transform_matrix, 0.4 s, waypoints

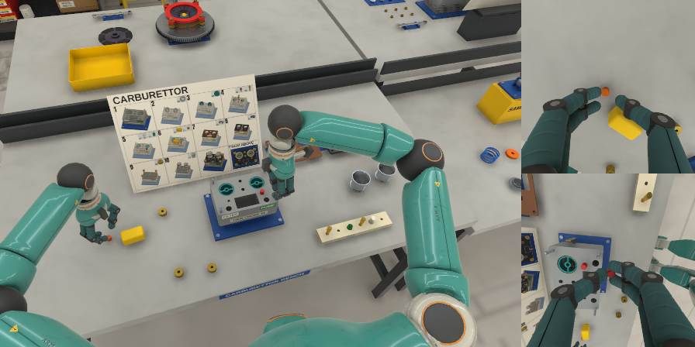R 493 -94 180, -4 -2 -100, -99 -16 4, 0, tips 0 -9 145, 12 8 147, -12 9 147. L 566 361 45, -1 1 -100, 68 -73 -1, 19, tips 0 19 145, 12 -17 146, -12 -18 146. Base. Camera 24 136 932, 56 -22 -80, -29 -96 6
right matrix: 0.161 -0.986 -0.036 0.493 -0.987 -0.160 -0.017 -0.094 0.011 0.039 -0.999 0.180; gripper: 0.000; thumb: 0.000 -0.009 0.145; index: 0.012 0.008 0.147; middle: -0.012 0.009 0.147
left matrix: 0.735 0.678 -0.010 0.566 0.679 -0.734 0.010 0.361 -0.001 -0.014 -1.000 0.045; gripper: 0.019; thumb: 0.000 0.019 0.145; index: 0.012 -0.017 0.146; middle: -0.012 -0.018 0.146
base: 0.000 0.000 0.000

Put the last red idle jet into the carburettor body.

right matrix: 0.218 -0.975 -0.048 0.535 -0.976 -0.217 -0.016 0.003 0.005 0.051 -0.999 0.171; thumb: 0.000 -0.004 0.144; index: 0.012 0.005 0.146; middle: -0.012 0.005 0.146
left matrix: 0.735 0.678 -0.010 0.566 0.679 -0.735 0.009 0.361 -0.002 -0.013 -1.000 0.045; index: 0.012 -0.018 0.146
